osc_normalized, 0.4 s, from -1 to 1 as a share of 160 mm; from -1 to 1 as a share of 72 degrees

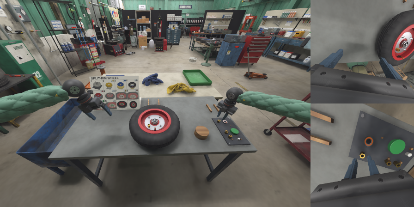R 670 -533 848, 0 0 -100, -85 -52 0, 30. L 603 301 969, 0 -34 -94, -6 -94 34, 110. Base. Camera 146 -5 1427, 77 -4 -63, -5 -100 0

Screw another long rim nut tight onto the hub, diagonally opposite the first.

[-0.002, 0.002, -0.171, 0.000, 0.001, 0.007, 0.46, 0.000, 0.000, 0.000, 0.000, 0.000, 0.000, -1.00, 0.000, 0.000, 0.000]
